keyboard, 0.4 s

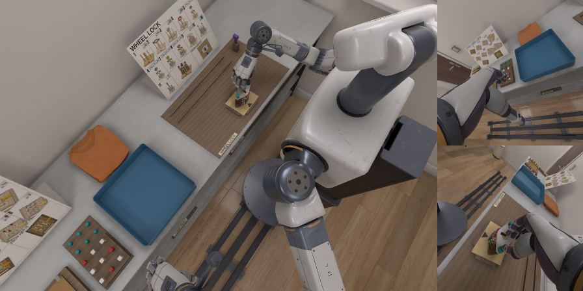R 91 909 613, 3 100 -1, -60 1 -80, 22, tips 15 28 125, 21 65 125, 4 66 125, -12 65 122, -27 68 109. L -141 732 -104, 0 100 0, 92 0 -39, 96, tips 15 12 123, 21 -106 124, 4 -106 125, -13 -107 122, -28 -104 102. Base. Camera 1880, -3 94 33, 100 3 0

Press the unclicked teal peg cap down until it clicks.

R> a5 r10 w48 z6 thumb 0 -4 0 index 0 2 1 middle 0 3 1 ring 0 4 0 little 0 3 0
